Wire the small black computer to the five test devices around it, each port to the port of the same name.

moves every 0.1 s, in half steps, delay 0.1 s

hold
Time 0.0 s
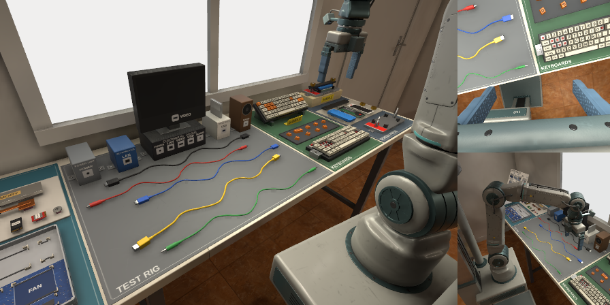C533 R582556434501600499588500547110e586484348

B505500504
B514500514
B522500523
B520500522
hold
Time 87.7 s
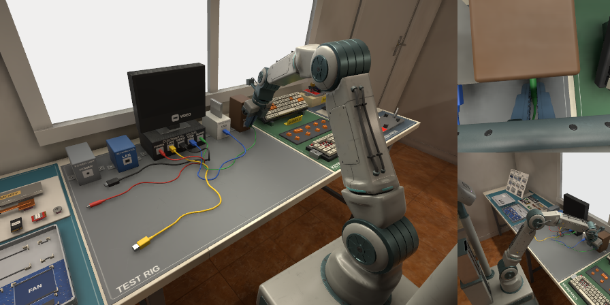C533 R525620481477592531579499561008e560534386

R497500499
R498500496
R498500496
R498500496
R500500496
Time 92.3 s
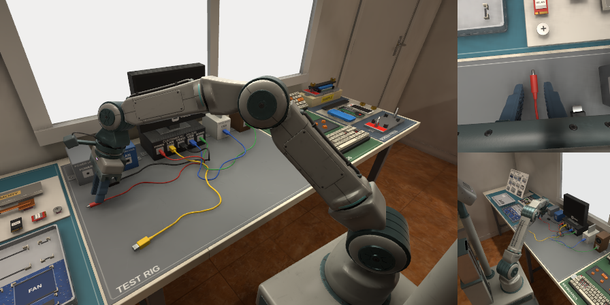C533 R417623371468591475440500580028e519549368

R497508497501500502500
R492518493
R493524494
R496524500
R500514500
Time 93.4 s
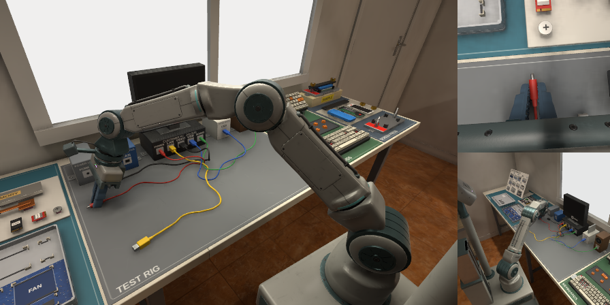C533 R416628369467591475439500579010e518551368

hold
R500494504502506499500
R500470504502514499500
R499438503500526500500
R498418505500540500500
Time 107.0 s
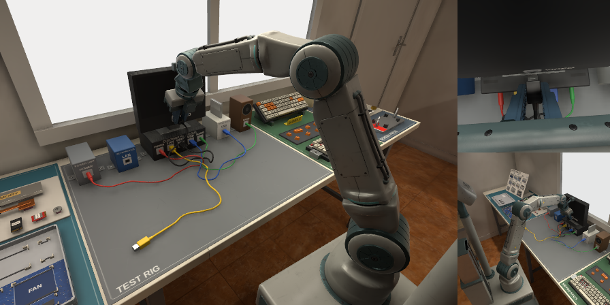C533 R462598440473590535579500561020e543530363

R492500510e487508501
R491500513
R486500517
R482502523
R477502528
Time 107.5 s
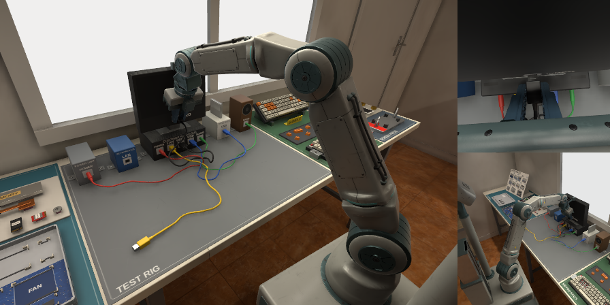C533 R461597441475591533580500561020e540532364

R475502533
R474502534
R475502533
R483504525
R488504517
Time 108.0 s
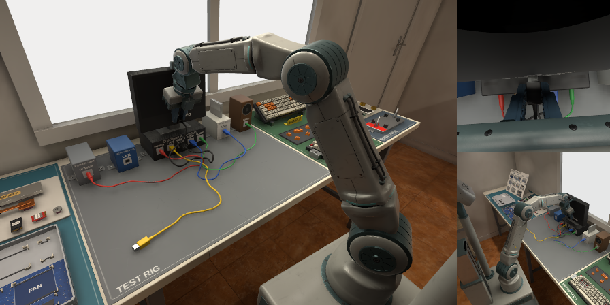C533 R461597441476591532580500561020e540532365

R492504512
R493502510
R493502510
hold
hold
R497502503
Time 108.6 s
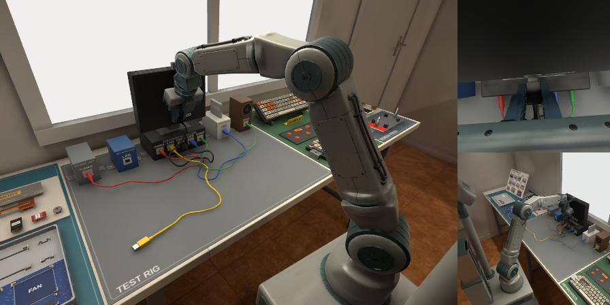C533 R461598441474590535580500561020e541531364

R501502497
R503502497
hold
hold
hold
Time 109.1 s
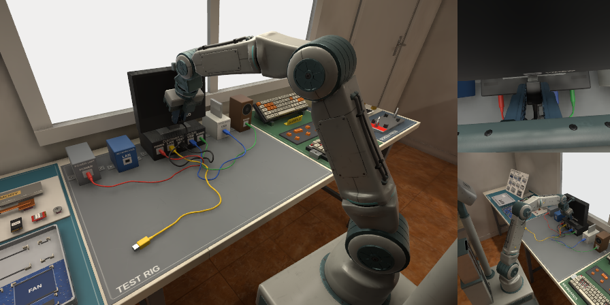C533 R461598440473589536579500561020e542530363

R500500500497500499500
R498500501497500497500
R497502503
R495502504
R495500509
R492498512
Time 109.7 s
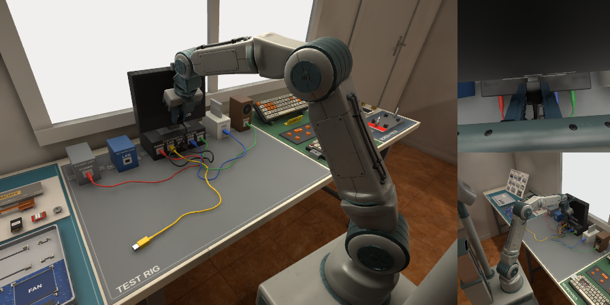C533 R461598441474590534579500561020e541531364

R489498514
R486500517
R483500521
R485500520
hold
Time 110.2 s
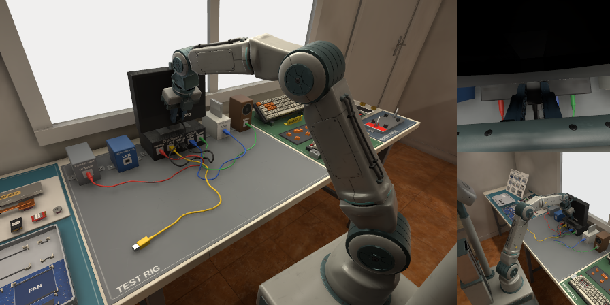C533 R460598443475591533580500561020e538534366

hold
R490500511
R497500503
R500500500
R503500497
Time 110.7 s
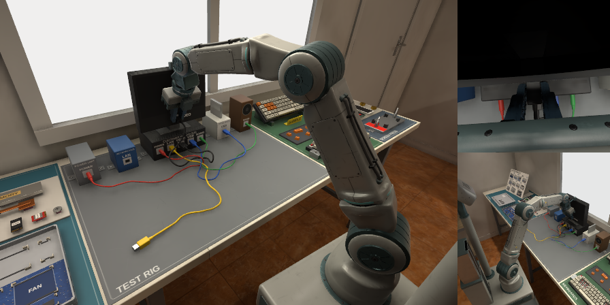C533 R460598443475591534580500561020e539532365

hold
hold
R503498497500500500512
hold
hold
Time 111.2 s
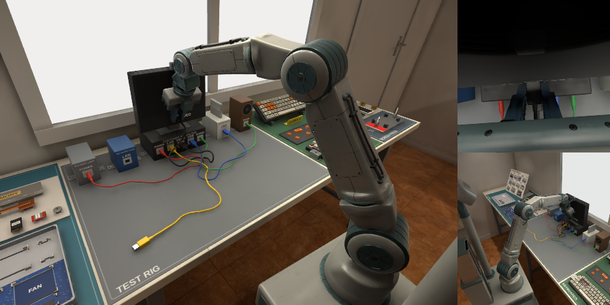C533 R460598442474590534580500561032e540532365

hold
R501496502500498500500
R505472496500490500500
R509442487499478498500
R513418466500464500500
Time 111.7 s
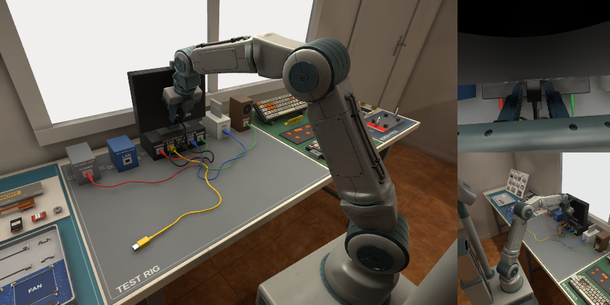C533 R460594441472590533576500565032e543530364

R511414442500454500500
R504442408498448501500
R496480379497444499500
R492502365499442498500
R490504362499442498500
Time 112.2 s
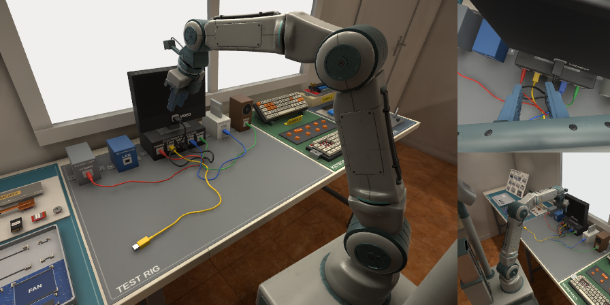C533 R461580419461590517540500592032e556522356

R493504363500444500500
R493504363500444500500
R495504364499444498500
R493506365499444498500
R495504364499444498500
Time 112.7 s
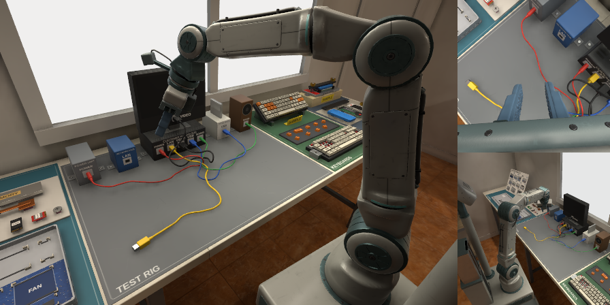C533 R460581382458591495488500599032e564519348

R496508366499444498500
R496526375500446500500
R497550387500452500500
R499584419499464498500
R498612452497474499500
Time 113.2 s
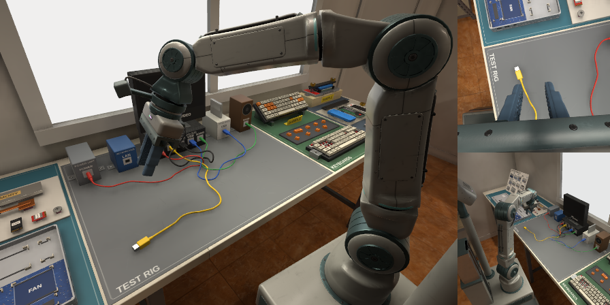C533 R459589349466591477443499582032e562519346

R498626472498482501500
R500622480500486500500
R501598484500488500500e458516515
R500570489500492500500
R501536493500496500500
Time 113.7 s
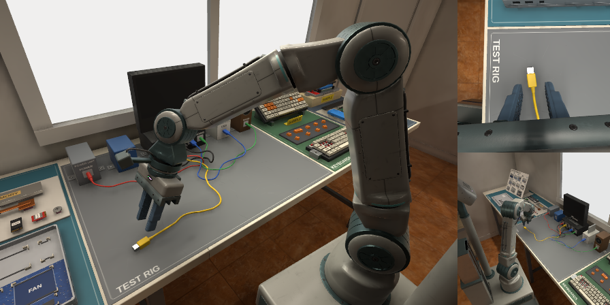C533 R459619342471591471431501573032e551523350

R501512497
hold
hold
R494512496503498501500
R490526493
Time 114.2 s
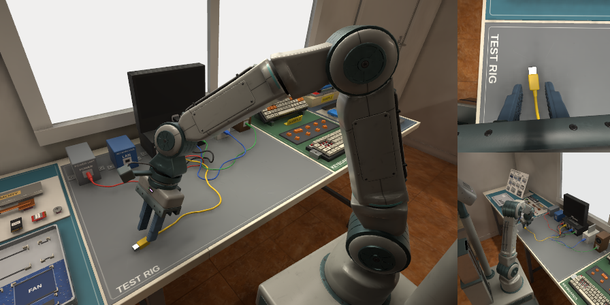C533 R459622341471591471430500572032e550524351

R493530494502498499500
R499526498
hold
R500504500
hold
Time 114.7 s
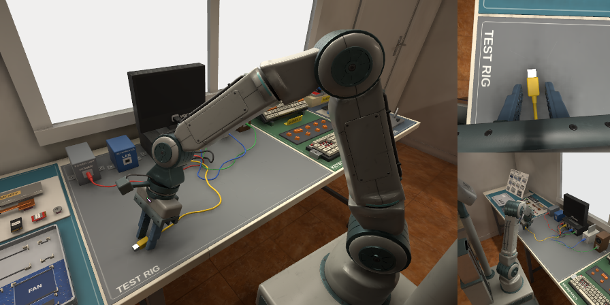C533 R457628340471591472429500571032e547525352

hold
R499502498500500500468
hold
hold
hold
R498486505501506502500
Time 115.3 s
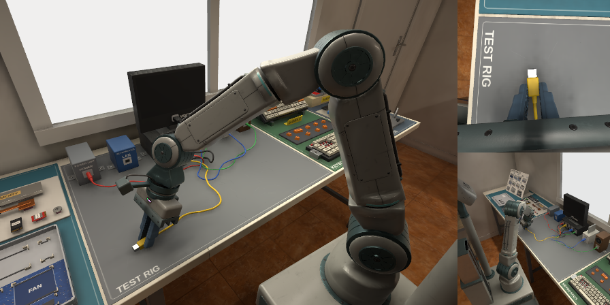C533 R458628340471592472429500571015e547525352

R494456511501518502500
R491428524500534500500
R485416540500548500500
R477434556500556500500
R472466570500560500500
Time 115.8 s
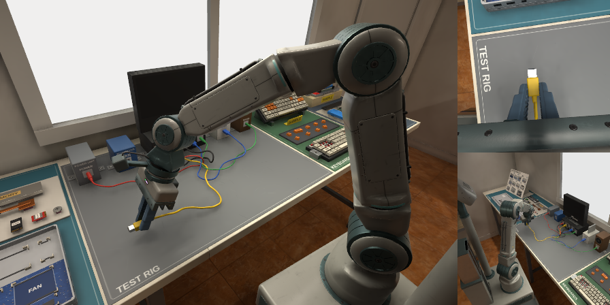C533 R455613347464591481452499588015e554521347

R468492578500560500500
R467502581500560500500
R467506581500560500500
R467506581501562502500
R469506582501562502500
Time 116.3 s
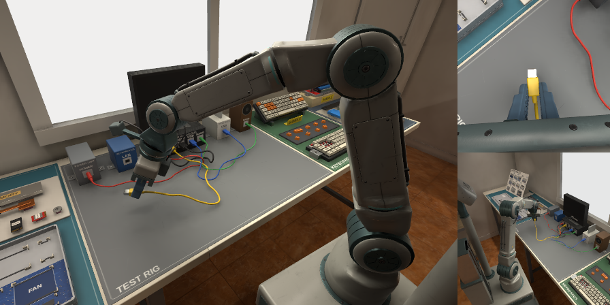C533 R446612368460592503506499600015e547524347

R471504581500560500500
R471506581500560500500
R470508579501560502500
R471516572501558502500
R472530563500554500500
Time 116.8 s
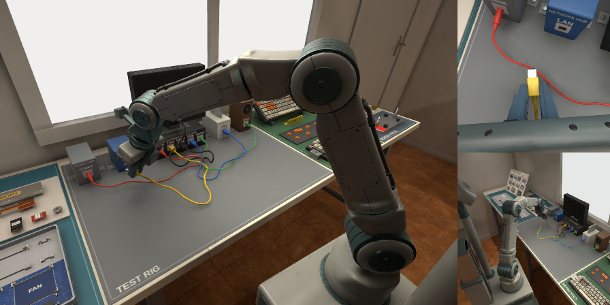C533 R438613390467591524558499581015e533532346

R470538551500542500500
R471532542500528500500
R479520531501516502500
R490508516
hold
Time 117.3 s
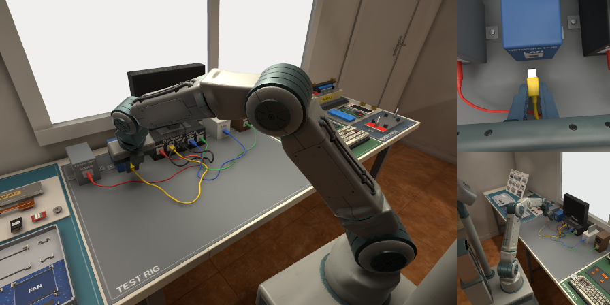C533 R431621401476591533579499561015e521541347

hold
hold
R497500508
R493500519
R491502519
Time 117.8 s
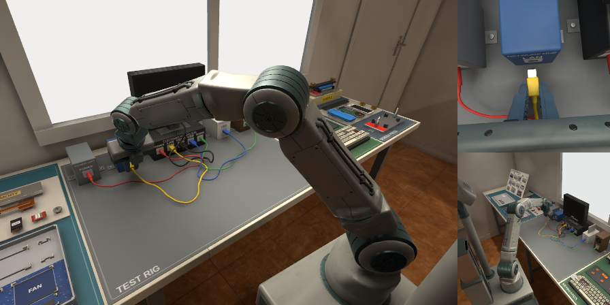C533 R430621403475591533579499561015e520542348

R491500513
R492500512
R490500516
R486502517
R485502520
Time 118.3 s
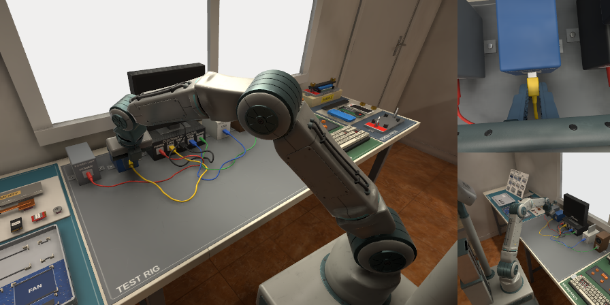C533 R428621406476592532579499561015e518544350

R482502523
R479502527
R484502523
hold
R489502514
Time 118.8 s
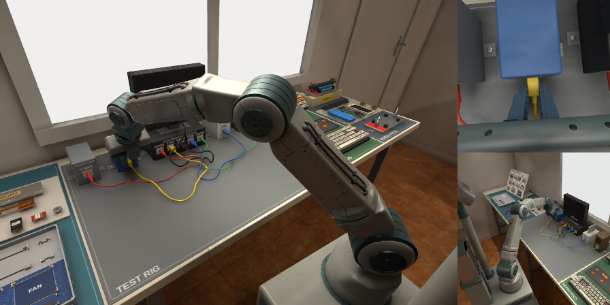C533 R427621407477592531580499560015e517546352

R496502506
R499502503
R502502499
hold
R502502499
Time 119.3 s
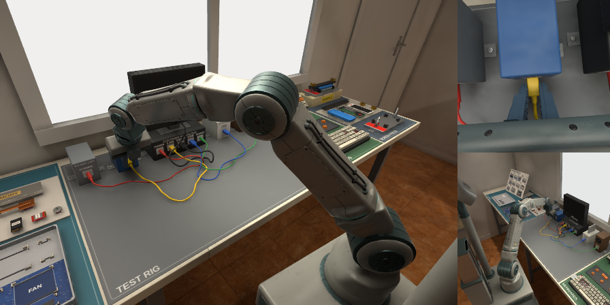C533 R427621407475591533579500561015e518544351

hold
hold
R502502499499500498540
R502502499499500498540
R500500500500500500540
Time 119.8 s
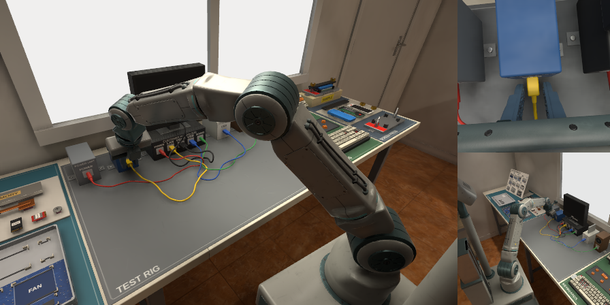C533 R428621407476591533580499561055e518545351

R500498500500500500515
hold
hold
R505486496
R510462489501500502500
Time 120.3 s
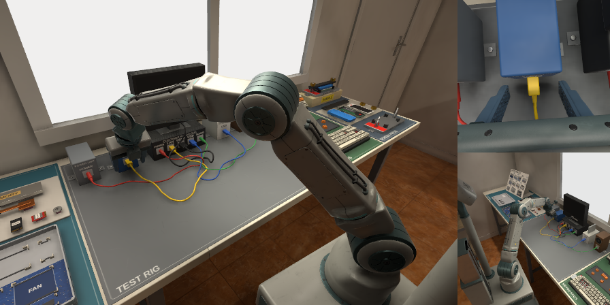C533 R428620407476591533580499561070e518544350

R523434478
R540412471503500503500
R554402469506500504500e569440462
R570404470506500504500e582438463
R577410472504500505500e592442471
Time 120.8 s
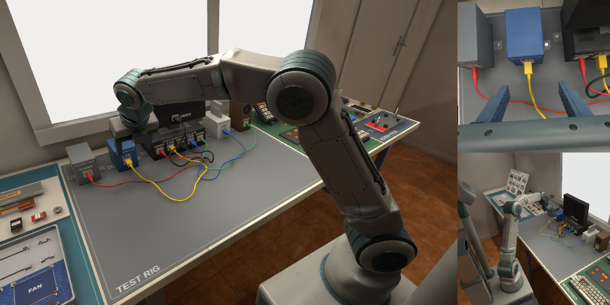C533 R439598399473589536579500561070e534530343

R582412472504500505500
R582412472506500504500
R581412470506500504500
R581414470503500503500
R580414473503500503500
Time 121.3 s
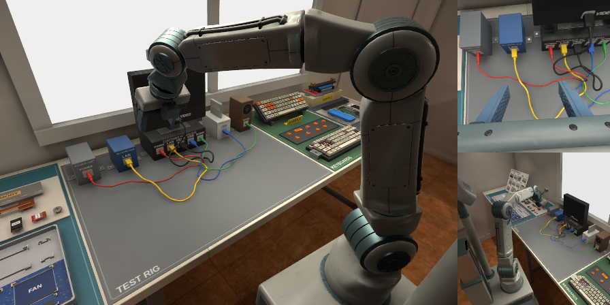C533 R461575391469586540579500561070e562519338

R568424476505500502500
R553444480505500502500
R530466489
R514486496
hold
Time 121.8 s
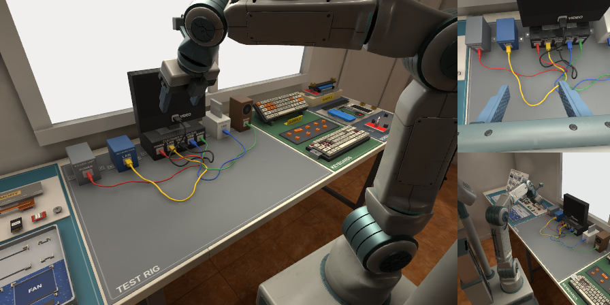C533 R473562387467584543579500562070e577516339

hold
hold
hold
hold
hold
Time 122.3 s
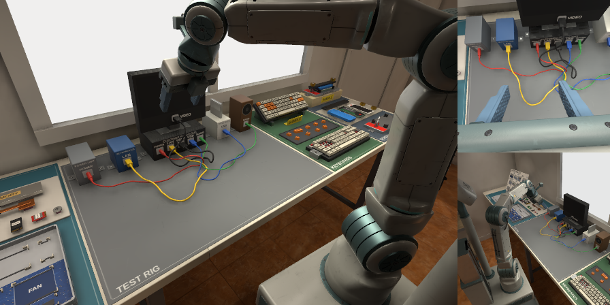C533 R473562387467584543579499561070e577516339

hold
hold
hold
hold
hold
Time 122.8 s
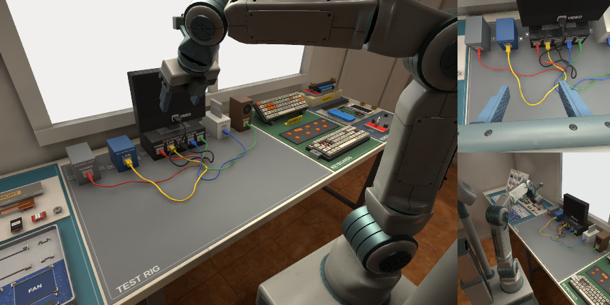C533 R473562387467584543579499561070e577516339

done
